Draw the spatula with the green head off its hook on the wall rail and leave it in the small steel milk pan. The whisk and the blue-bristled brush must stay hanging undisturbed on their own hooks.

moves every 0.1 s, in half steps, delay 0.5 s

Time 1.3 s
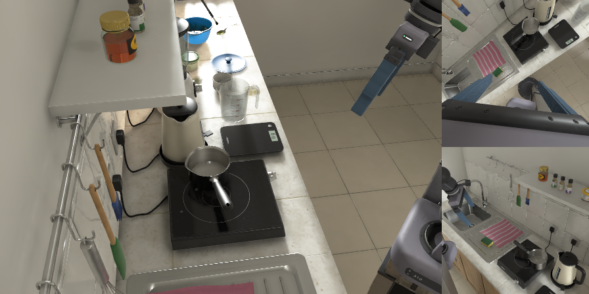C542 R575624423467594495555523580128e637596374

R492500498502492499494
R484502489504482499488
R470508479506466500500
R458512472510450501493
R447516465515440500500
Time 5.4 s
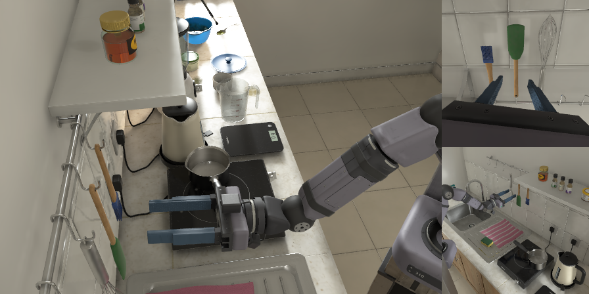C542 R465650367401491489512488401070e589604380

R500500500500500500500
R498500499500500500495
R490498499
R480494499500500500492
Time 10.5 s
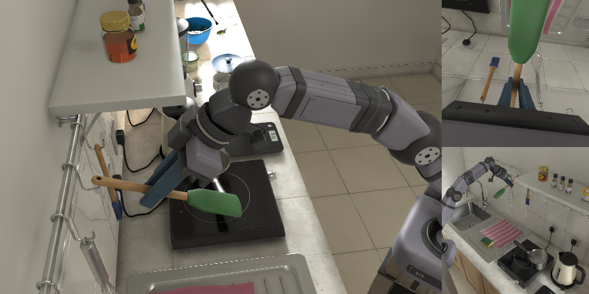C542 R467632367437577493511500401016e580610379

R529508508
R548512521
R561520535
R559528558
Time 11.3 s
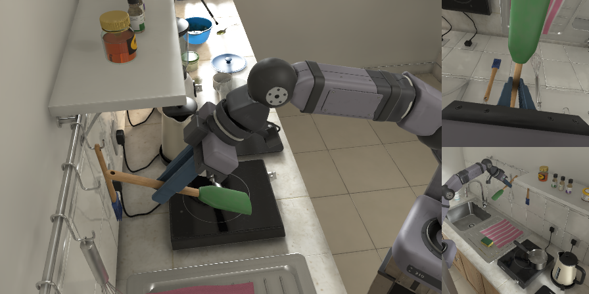C542 R474632370435575492511500401016e590603381

R491534608501506498500
R483534609502506501500
R477536608502506501500
R474538605500506500500
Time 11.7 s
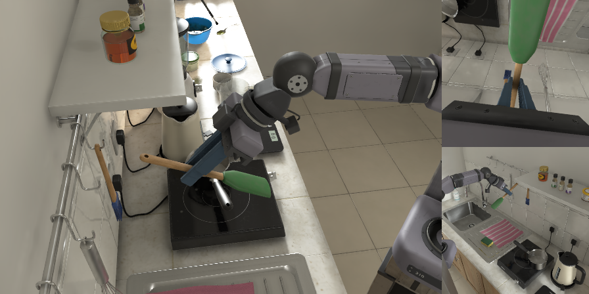C542 R483639387434575493510500400016e604596386

R472540602499506502500
R470542602501506504500
R469542599501506504500
R465548596501506504500
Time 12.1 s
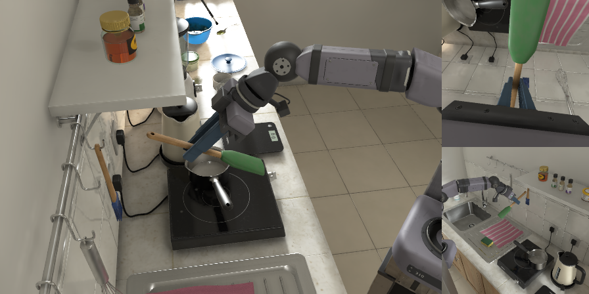C542 R481647410435575496506500400016e601598392

R464552594500506506500
R465558590502506509500
R468560587502504509500
R470566581502504509500
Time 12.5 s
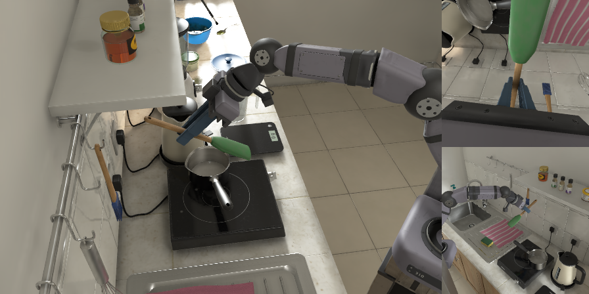C542 R475655432433575498502500400016e592604401

R471574577500504508500
R473582569500502508500
R477588562500502506500
R484592552501502504500
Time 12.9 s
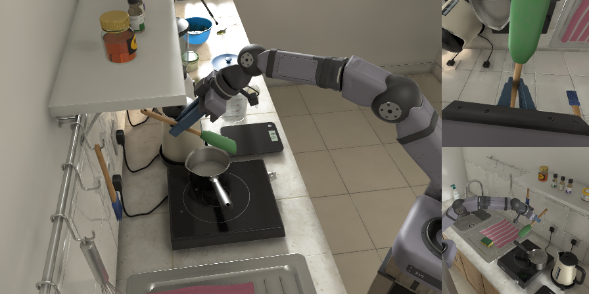C542 R467667452430571501498500400016e583614411

R491594539501500504500
R497588526
R502578517
R504562509
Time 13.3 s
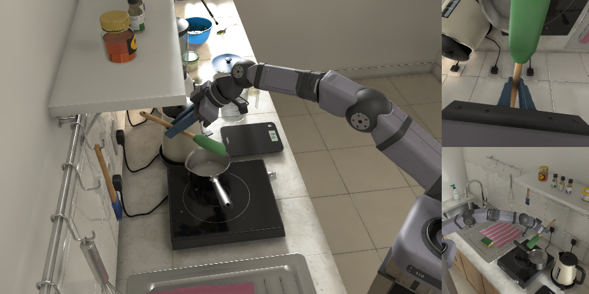C542 R461683468426568502497499400016e576629422

R505550505
R504534501
R504522501
R502512499
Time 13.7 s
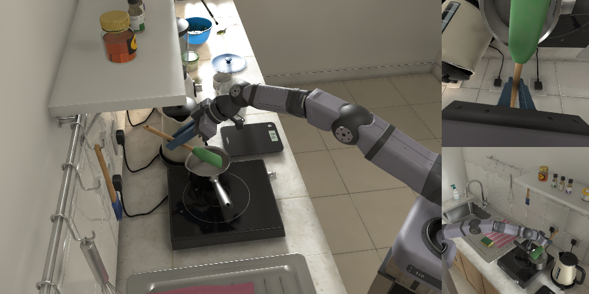C542 R459703476425566502497500400016e573644428

hold
hold
hold
hold
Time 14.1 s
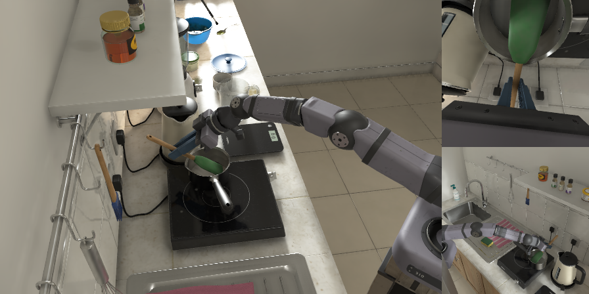C542 R460712477425566502497500400016e572649430

R499500502
R499504502
R501510504
R501512504
R501512504
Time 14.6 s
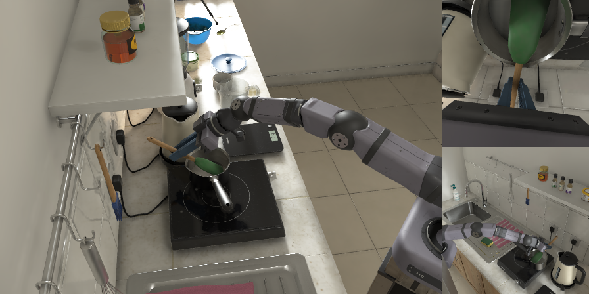C542 R460713477425566502497500400016e572649430

R501510502
R500510500
R500512500
R500512500
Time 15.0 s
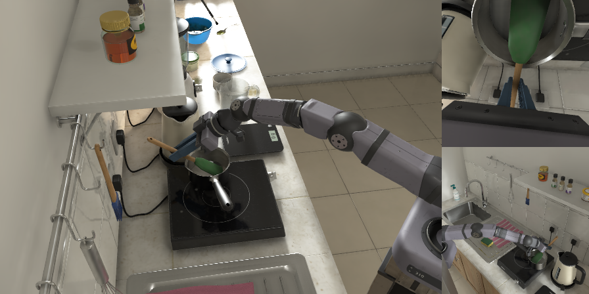C542 R460715477425566502497500400016e572651430

R500512500
R500500500
hold
hold
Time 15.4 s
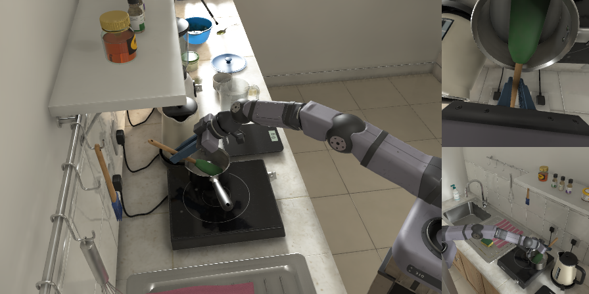C542 R460717478425566502497500400016e572652430

hold
hold
hold
R501498498500500500529
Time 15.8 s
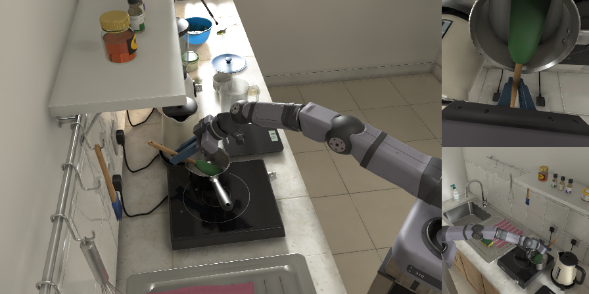C542 R460718478425566502497500400016e572653431

hold
hold
hold
R504496501500500500515
R512490501
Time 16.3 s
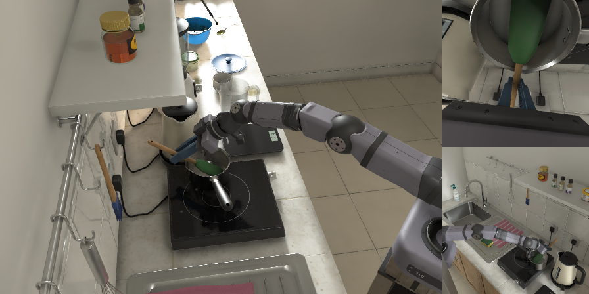C542 R460718478425566502497500400017e572653431

R525474501500502500517
R540456498501500496500
R551436497501500490517
R555424496498498477500
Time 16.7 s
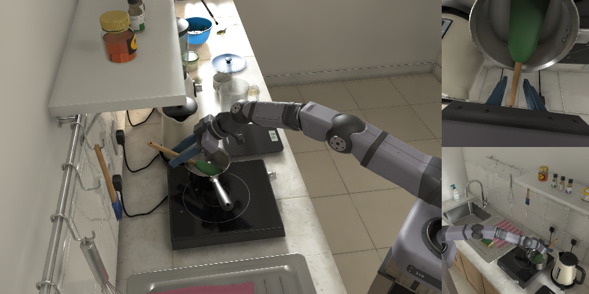C542 R460717478425566502497500400058e572653430

R551420497498498468517
R543424501500500471500
R533436501500502477517
R520456501
